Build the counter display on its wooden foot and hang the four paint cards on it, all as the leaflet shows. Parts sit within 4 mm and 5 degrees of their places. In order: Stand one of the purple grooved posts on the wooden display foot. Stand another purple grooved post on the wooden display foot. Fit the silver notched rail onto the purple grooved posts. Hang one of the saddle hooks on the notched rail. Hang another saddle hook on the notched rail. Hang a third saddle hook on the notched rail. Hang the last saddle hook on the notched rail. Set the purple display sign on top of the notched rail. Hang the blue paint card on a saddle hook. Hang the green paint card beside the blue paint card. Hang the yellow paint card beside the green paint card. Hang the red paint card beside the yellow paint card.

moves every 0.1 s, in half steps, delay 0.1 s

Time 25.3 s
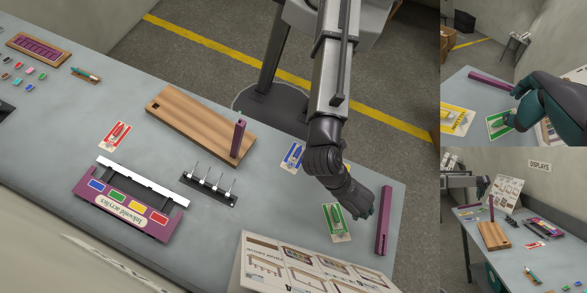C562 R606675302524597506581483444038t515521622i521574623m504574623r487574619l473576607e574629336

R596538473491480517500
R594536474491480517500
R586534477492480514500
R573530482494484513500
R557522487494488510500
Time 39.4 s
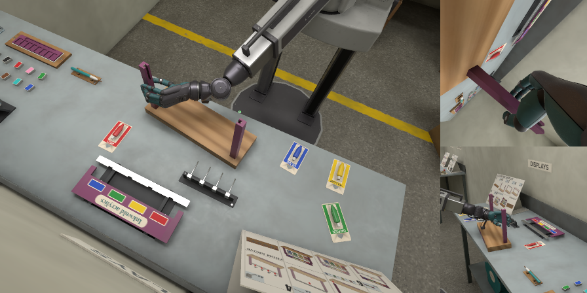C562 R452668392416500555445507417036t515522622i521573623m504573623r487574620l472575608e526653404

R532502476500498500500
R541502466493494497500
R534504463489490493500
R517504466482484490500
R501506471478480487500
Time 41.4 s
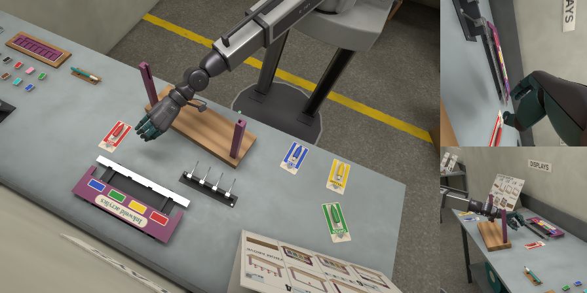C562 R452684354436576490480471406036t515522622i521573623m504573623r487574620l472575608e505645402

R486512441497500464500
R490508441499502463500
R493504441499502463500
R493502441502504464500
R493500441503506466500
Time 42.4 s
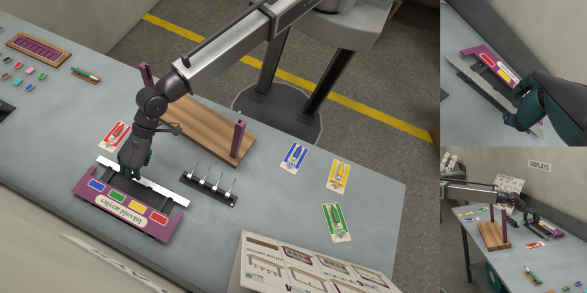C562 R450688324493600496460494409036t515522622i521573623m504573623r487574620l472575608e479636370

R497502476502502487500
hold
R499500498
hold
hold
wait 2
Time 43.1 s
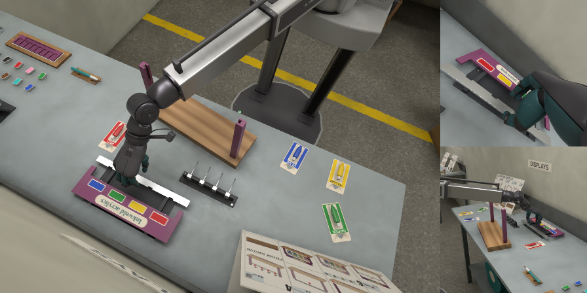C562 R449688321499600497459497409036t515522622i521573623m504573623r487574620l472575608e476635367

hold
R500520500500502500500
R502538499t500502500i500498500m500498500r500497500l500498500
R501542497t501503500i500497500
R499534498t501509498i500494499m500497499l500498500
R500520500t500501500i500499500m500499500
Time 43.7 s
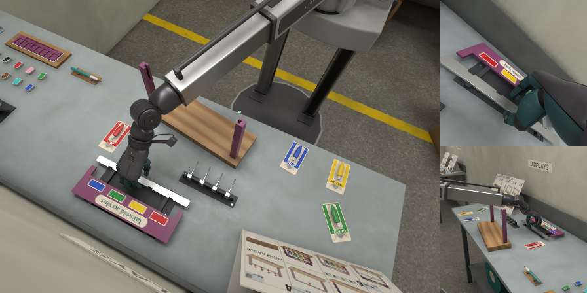C562 R449695321499600497458497409031t515524622i521570623m504571623r487571620l472573608e477641366

R500506500i500501500
hold
Rt500500501i500499500m500498500r500497500l500497500
Rt500504500i500495500m500495500r500494500l500493500
Rt500505500m500495500r500494500
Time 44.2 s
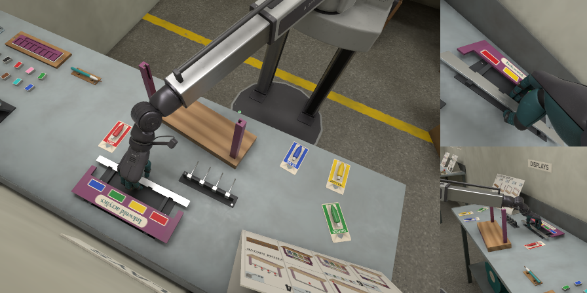C562 R449697321499600497458497409029t515526622i521569623m504570623r487569620l472571608e477643366

Rt500505500i500495500m500495500r500493500l500494500
Rt500504500i500495500m500495500r500494500l500495500
Rt500499500i500495499m500495500r500498499l500496500
Ri500499500m500494500l500496500
Rt501509497i500498499m500499499r501497499l500497500
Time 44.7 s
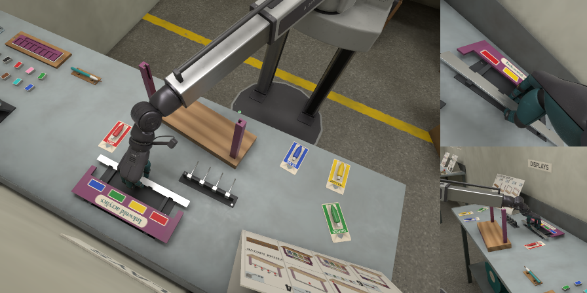C562 R449697321499600497458497409020t515528623i521562623m504562623r487562620l472562608e477643366

Rt501518495i500495499m500499499r501498500
Rt502522493i500491498m500497498
R500498500i500490498m500495498r500496499
R500482500t501518493i499488497m500494497r500495498l500499500
R500464500498500501500
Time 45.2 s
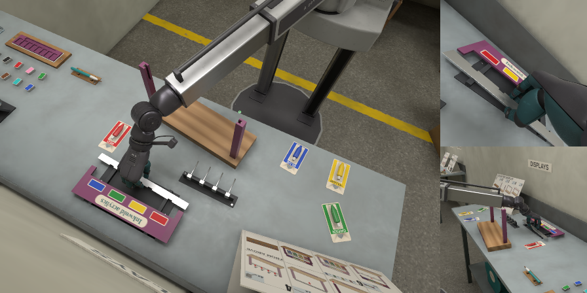C562 R450696321499600497458497409017t516531622i521563623m504563623r487562620l472560608e477643366

R509448504494504506500
R520440509489510513500r500498500
R528442516483514519500
R534450522481516523500
R534456526479516524500t500518493r501497499
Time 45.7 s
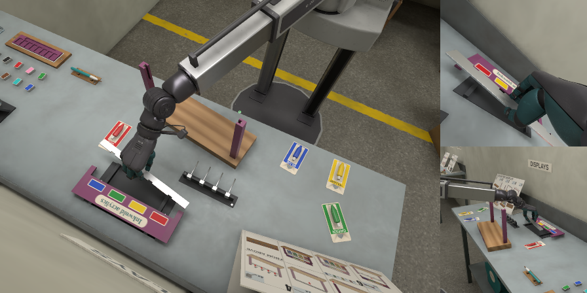C562 R455681324484598486451480415017t516531622i520563623m504562622r487561620l472559608e491634374

R535458528475516524500
R535460531475514524500
R534460533475514524500
R532460534475512524500
R533460536473508525500
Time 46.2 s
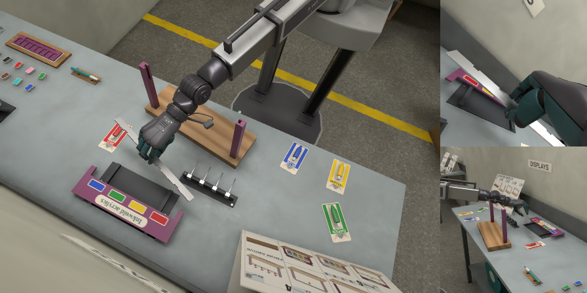C562 R462670331462587470448453429017t516531622i520563623m504562622r488561619l472559608e508634385

R533458539473506525500
R531458540472504524500t499518493m501496499r500497499
R528458539471500522500
R528458539469496523500
R528460539469494523500
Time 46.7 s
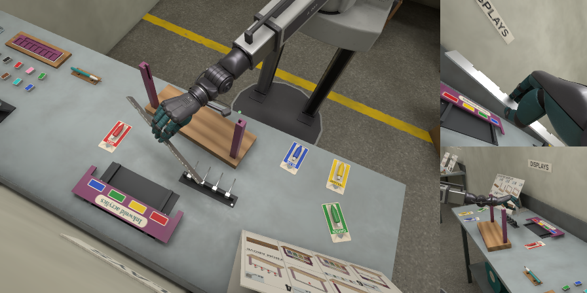C562 R471657341443565450461425447017t516531622i520563623m504562623r488561619l472559608e524638399

R524460539470492520500
R520460542470492520500
R519460544470490520500
R520460546469488518500
R520464549469488518500
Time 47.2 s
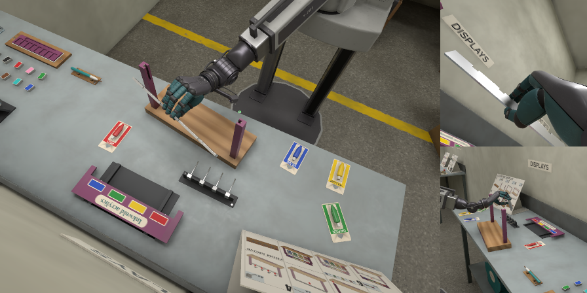C562 R479643354438533429483406471017t516530622i520563623m504562623r488561619l472559608e529644415

R519470551470488520500
R520476553473488521500
R520484549476488519500
R519494544479490515500
R515500533484492512500
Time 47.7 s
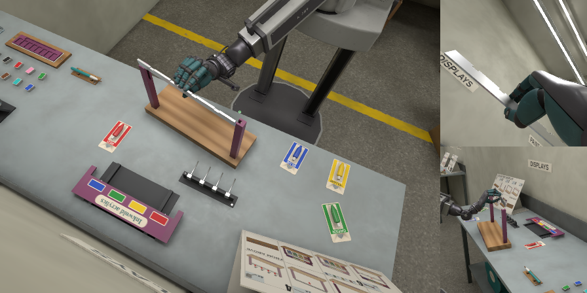C562 R486636368443503418503400494017t516530622i520563623m504562623r488561619l472559608e529652426

R511504522489494509500
R503502510t498518494
R497502502498500501500
R496502498
hold
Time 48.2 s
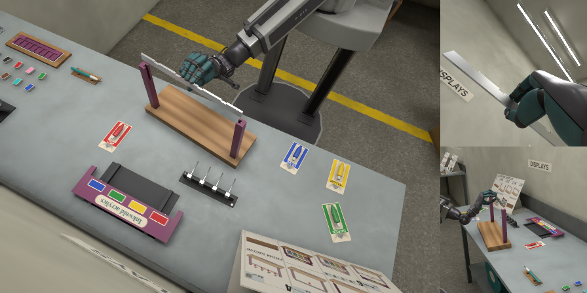C562 R488636371446496416507400500017t514530622i520562623m504562623r488561619l472559608e529654428

hold
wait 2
R499502498501500502500
R498506497506498506500
R497510495506498506500
R497510495505500504500t500519494i501490498
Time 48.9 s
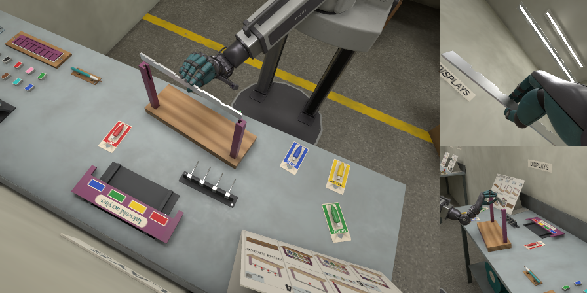C562 R488637370446497416510401497017t514530622i520562623m504562623r487561619l472559608e528655428

R500510496
R499510498501500502500
R499510498
R499510498
R501510497t501520493i499492498m500497499
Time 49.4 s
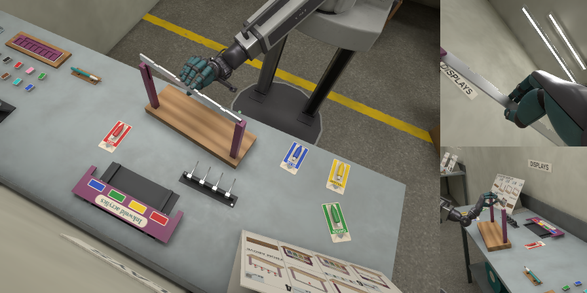C562 R488640370446497416512401496017t514529623i522561622m505562623r488561620l472559608e527657428

R502510496
R502510496
R502510496499500498500
R501512497
R501512497499500498500t502520493
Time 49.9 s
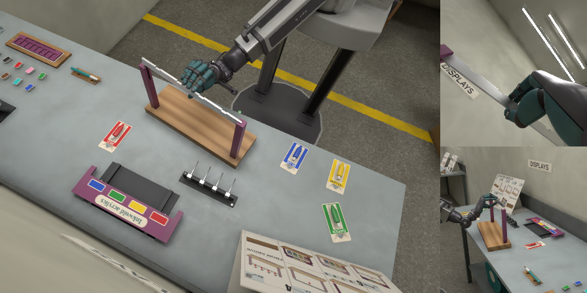C562 R489643369446497416511401496017t514529623i521561622m504562623r488561619l472559608e527659427

R499512498
R497510499501500497500
R496510500500500496500
R496512500498500497500
R496512500
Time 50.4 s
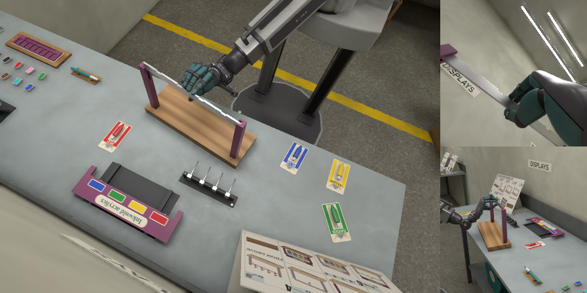C562 R489646369446497416509400498017t515529623i521561622m504562623r488561619l472559608e528662427

R496510500499500498500
R497510499
R499512498
R499512498
R499510498501500497500
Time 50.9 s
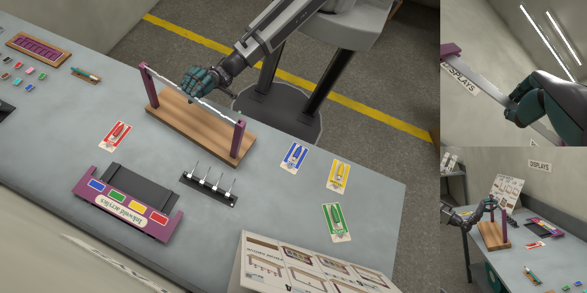C562 R488649370446497416508400498017t515529623i521561622m504562623r488561619l472559608e527665427

R498510501
R500512500t503521492m500498499
R499512498
R499512498
R497512499
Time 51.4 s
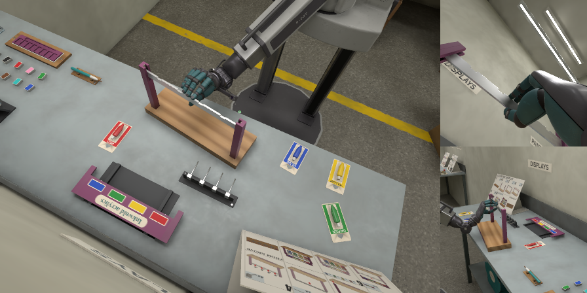C562 R488652370446498416507400498017t516530622i521562623m504562623r488561619l472559608e528667427

R497510499502500499500t501520493r500496499
R499510498
R499510498
R499512498
R499512498
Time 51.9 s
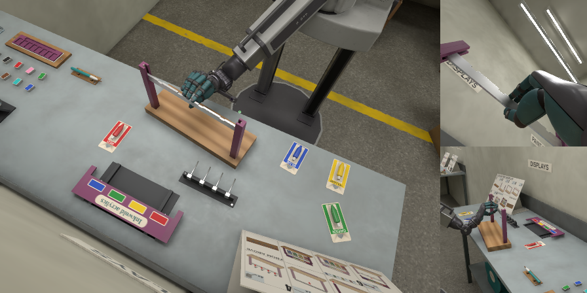C562 R488655370446499416506400497017t516530622i521562623m504562623r487560619l472559608e527670427

R499508498
hold
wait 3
R499502498499500498500
hold
Ri499490497r501495498
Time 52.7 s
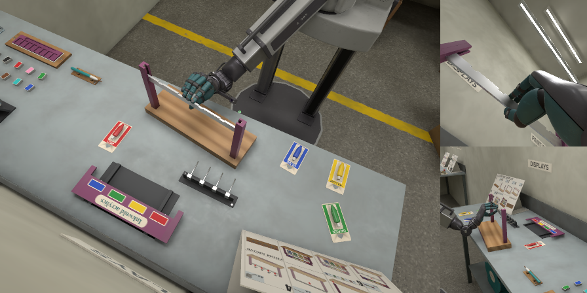C562 R488656370446499416506400498017t516530622i521562623m504562623r487561620l472559608e527671427

R497502499
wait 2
Rt500518493
hold
R501500497
Rt500509497i500494499m500498500r500497499
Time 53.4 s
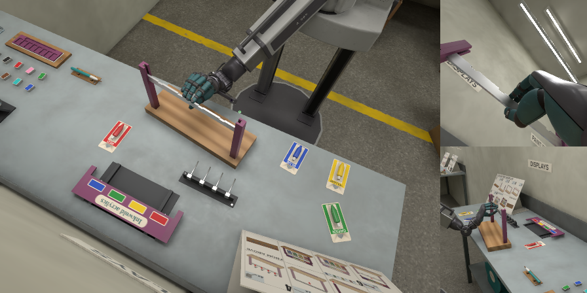C562 R488656370446499416506400498017t515531622i521563623m504563623r488561620l472559608e527671427

Rt501500500i500501500m500501500r500501500
Rt500499500l500501500
Ri500501500r500501500
Ri500501500m500501500r500501500l500502500
Rt500499500i500501500m500502500r500501500l500502500
Rt500495500i500504500m500505500r500505500l500506500
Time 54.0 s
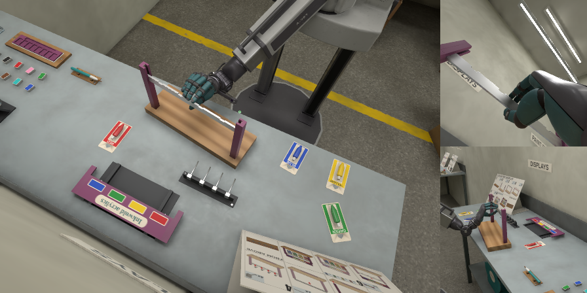C562 R488656370446499416506400498022t515528622i521565623m504565623r487563620l472561608e528671427

Rt500491499i500509500m500508500r500509500l499512500
Rt500494499r500509500l500510500
Ri500504500l501507500
hold
Rt500501500l500503500
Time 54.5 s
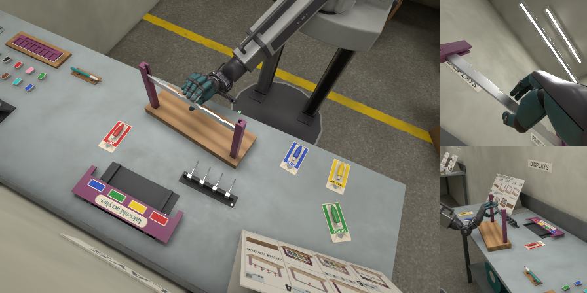C562 R488656370446499416506400498037t515521621i521573623m504573623r487573620l473573608e528671427

R505502509
R514502527
R520502537
R521500534
R516500523
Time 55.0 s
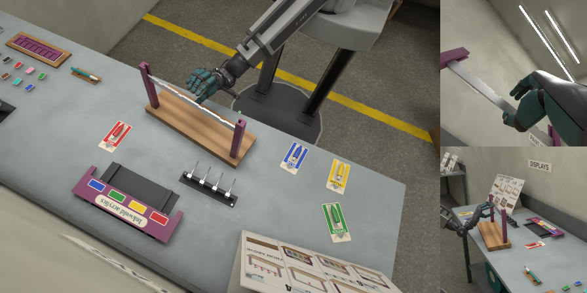C562 R492656377446499416506400498036t515522622i521573623m504573623r487573620l472575608e532670433

R506502510
hold
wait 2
Rt500499500i500502500
Rt499492502i499509500m500493497r500496498l500499500
Rt499481503i497520499m500479488r501482492l503488499
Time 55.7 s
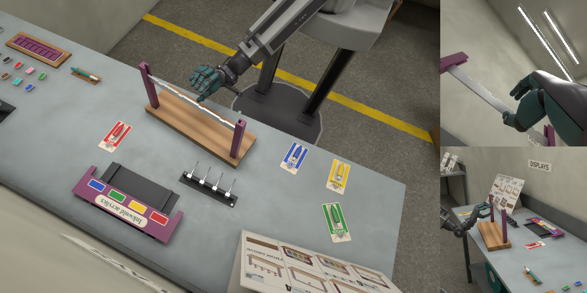C562 R493656378446499416506400498037t515522622i521574623m504572623r487573620l472575608e533670434

Rt500477501i495525496m501471475r502466476l506470490
Rt501479499i496520496m502473470r503467467l508464475
Rt501485498m501486482r503479472l507473469
Rt500491498m501494492r501491482
Rm500498494r501497492l502496486
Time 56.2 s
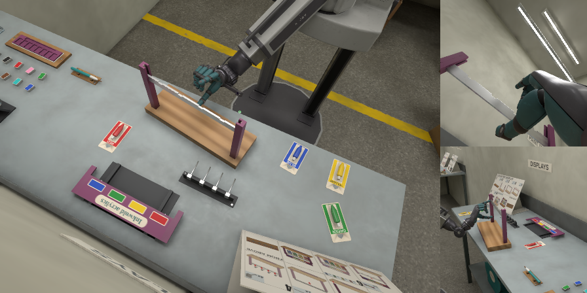C562 R493656378446499416506400498061t515494623i516602619m506539593r490534587l480537586e533670434

Rr500499496
R497490499501498502500t500503500i500497501r500500498l502499495
R494470501500496504500t500507500i500494502
R490448492503494505500t500510500i500491502l501500499
R487432475508494505500t500511500i500490502
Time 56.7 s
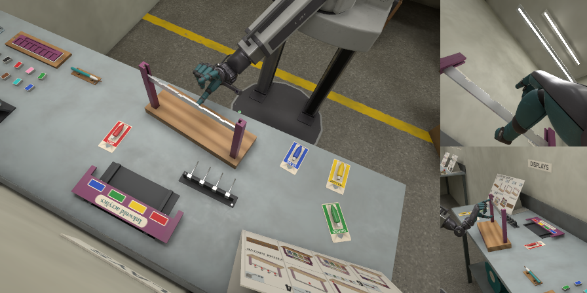C562 R493652378448498415508400497057t515495622i516599620m506537587r491532578l482532571e530665434

R486432450514496501500t500511500i499491502
R487442424525498495500t500511500i499495501
R491460407531502489500t500510500i500495501
R496476404532508488500t500508500i500493501
R504490409532510488500t500506500i500491501
